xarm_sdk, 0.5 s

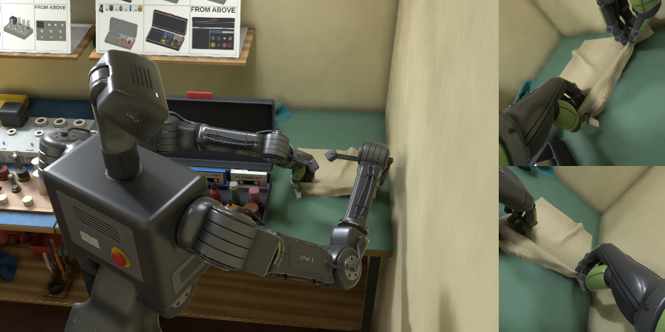R 622 -233 864, 3 1 -100, 93 38 3, 0, tips 15 45 122, 22 56 125, 5 55 124, -12 52 122, -28 54 109. L 568 -72 834, 2 -1 -100, -100 2 -2, 27, tips 16 -30 123, 21 -73 125, 4 -71 125, -13 -67 122, -27 -69 110. Base. Camera -544 -718 1953, 62 46 -63, 57 -82 -4
right.set_servo_cartesian([622.2, -233.3, 864.3, 178.0, 0.1, 112.2])
right.set_gripper_position(0)
right.move_thumb(15.2, 44.8, 121.9)
right.move_index(21.9, 55.9, 124.8)
right.move_middle(4.6, 54.7, 123.8)
right.move_ring(-12.1, 51.9, 122.0)
right.move_little(-27.8, 53.8, 108.7)
left.set_servo_cartesian([567.8, -71.9, 833.9, -179.0, -0.3, -91.3])
left.set_gripper_position(241)
left.move_thumb(15.5, -29.6, 122.8)
left.move_index(21.3, -72.5, 124.9)
left.move_middle(4.1, -71.0, 124.6)
left.move_ring(-12.6, -66.9, 121.6)
left.move_little(-27.5, -69.2, 109.6)
base.move(0.0, 0.0, 0.0)

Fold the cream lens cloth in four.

right.set_servo_cartesian([622.2, -233.3, 864.4, 178.1, 0.1, 112.2])
right.move_thumb(17.1, 57.8, 116.2)
right.move_index(20.7, 46.7, 121.4)
right.move_middle(4.8, 51.9, 122.6)
right.move_ring(-12.1, 51.8, 122.0)
right.move_little(-27.6, 54.2, 108.7)
left.set_servo_cartesian([563.8, -71.4, 830.4, -179.1, -0.3, -91.3])
left.set_gripper_position(130)
left.move_thumb(15.6, -36.4, 121.9)
left.move_index(20.3, -64.4, 123.8)
left.move_middle(4.1, -68.0, 124.6)
left.move_ring(-12.6, -64.0, 121.6)
left.move_little(-27.5, -67.5, 109.6)
base.move(-0.1, 0.1, 0.0)
